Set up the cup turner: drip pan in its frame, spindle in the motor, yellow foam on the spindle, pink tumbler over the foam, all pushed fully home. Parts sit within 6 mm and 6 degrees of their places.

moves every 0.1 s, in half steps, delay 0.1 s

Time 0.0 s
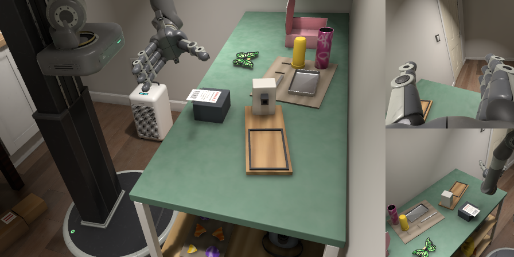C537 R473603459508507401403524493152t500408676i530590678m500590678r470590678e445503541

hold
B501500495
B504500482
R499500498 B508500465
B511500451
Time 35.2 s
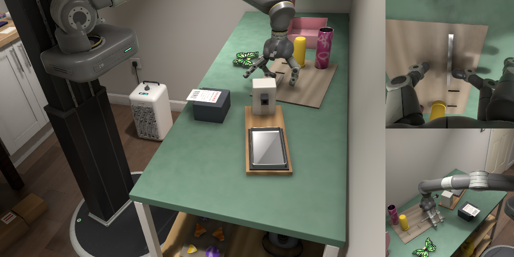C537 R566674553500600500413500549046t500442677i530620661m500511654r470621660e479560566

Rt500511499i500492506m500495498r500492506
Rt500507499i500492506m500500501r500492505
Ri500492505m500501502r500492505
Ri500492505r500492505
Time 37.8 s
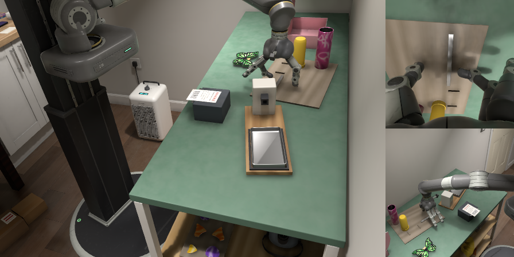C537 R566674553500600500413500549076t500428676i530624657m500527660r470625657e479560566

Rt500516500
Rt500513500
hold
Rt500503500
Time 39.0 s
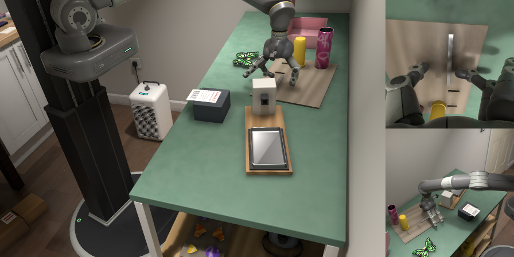C537 R566674553500600500413500549055t500440677i530621660m500518656r470621660e479560566

Rt500488499i500505495m500513506r500504496
Rt500490499i500507494
Rt500493499
Rt500498499
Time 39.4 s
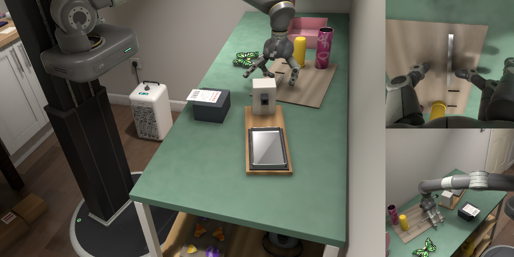C537 R566674553500600500413500549061t500440676i530623658m500524659r470623658e479560566

Rt500497500m500502500
Rt500496500
Rt500499500
Rt500503500
Rt500505500
Rt500506500
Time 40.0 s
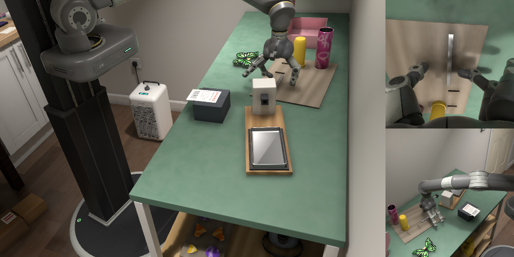C537 R566674553500600500413500549067t500437676i530625657m500527660r470624657e479560566

Rt500505500
Rt500504500
Rt500503500
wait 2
Rt500499500
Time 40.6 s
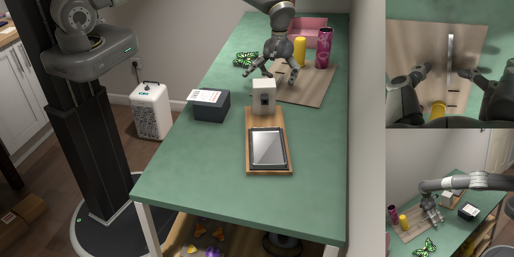C537 R566674553500600500413500549059t500445676i530625657m500527660r470624657e479560566

Rt500491500m500499499
Rt500498500i500496503m500490496r500498502
Rt500508500i500493506m500483492r500495504
Rt500516500i500493506m500481491r500493506
Rt500515500i500492506m500488495r500492506
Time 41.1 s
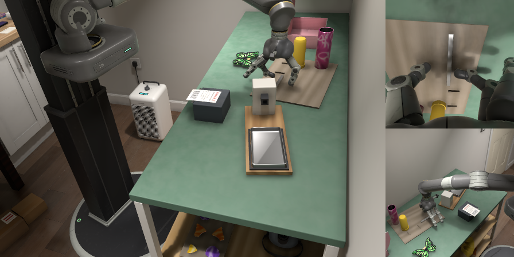C537 R566674553500600500413500549047t500445676i530620661m500516655r470621659e479560566

Rt500488500i500506495m500515507r500504497
Rt500490500r500507495
Rt500489500
Rt500493499
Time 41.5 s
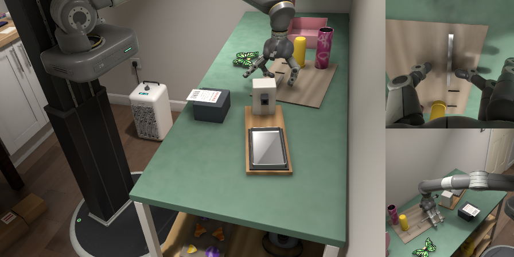C537 R566674553500600500413500549056t500444676i530624658m500524659r470624657e479560566

Rt500493500
Rt500493499
Rt500496500
Rt500501499
Rt500504500
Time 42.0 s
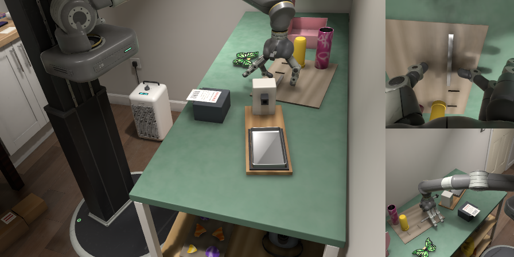C537 R566674553500600500413500549068t500436676i530625657m500527660r470625657e479560566

Rt500506500
Rt500506500
Rt500506500
Rt500505500
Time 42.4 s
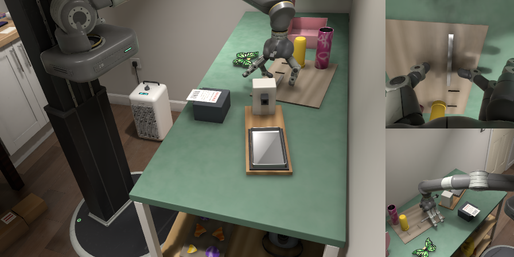C537 R566674553500600500413500549062t500442676i530625657m500527660r470625657e479560566

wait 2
Rt500499500
hold
Rt500491501i500499500m500496499
Rt500500501i500496503m500488495r500496503
Rt500510500i500493506m500481491r500492506
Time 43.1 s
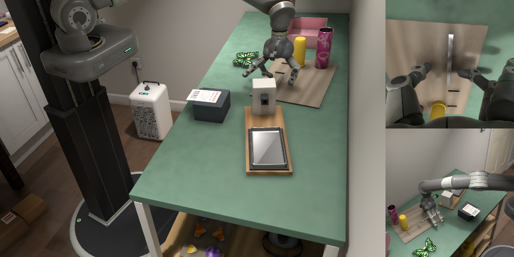C537 R566674553500600500413500549060t500443676i530624657m500527660r470625657e479560566

Rt500516499i500492506m500483491r500492506
Rt500514499i500492506m500490496r500492506
Rt500501498i500494504m500495501r500494505
Rt500518498m500495501
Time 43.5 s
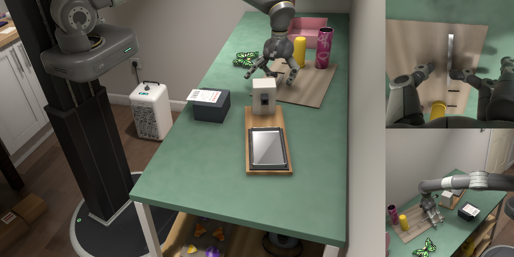C537 R566674553500600500413500549031t500454676i530615664m500508651r470616664e479560566

Rt500519497m500495501
Rt500519498m500496502
Rt500514497r500499500
Rm500500503
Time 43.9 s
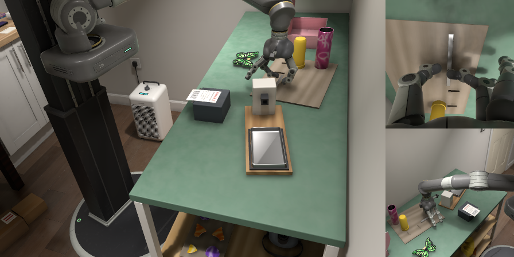C537 R566674553500600500413500549009t500471673i530613666m500503653r470612667e479560566

Rt500506497m500501503
Rt500505498m500502504
Rt500504497
Rt500504497m500502503
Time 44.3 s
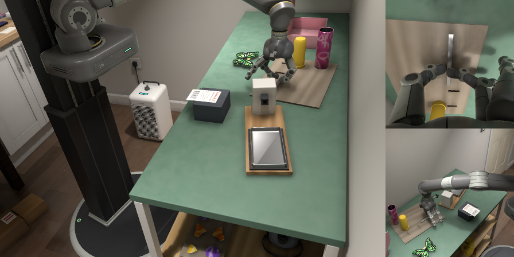C537 R566674553500600500413500549000t500480670i530613666m500504657r470611667e479560566

Rt500504497m500502503
Rm500502503
Rm500502503
Rt500505491i500510492m500503499r500513490
Rt500496491m500511498
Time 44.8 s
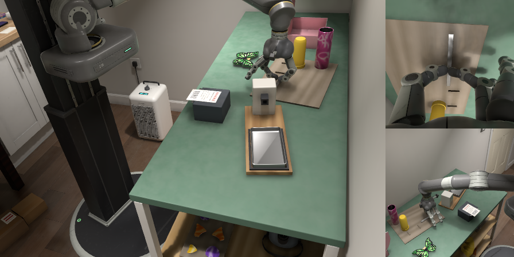C537 R566674553500600500413500549000t500484667i530613666m500507662r470611667e479560566

Rt500491494i500509493m500515498r500510492
Rt500489497i500505496r500504497
hold
hold
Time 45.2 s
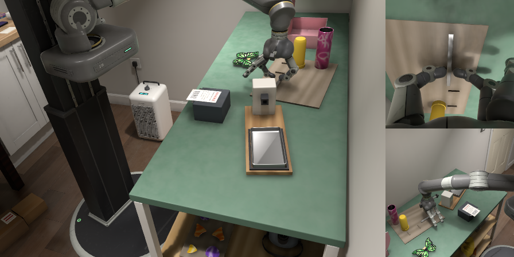C537 R566674553500600500413500549017t500479659i530623658m500519660r470624657e479560566

Rt500499499
hold
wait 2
R500516500
R501534499500502500500
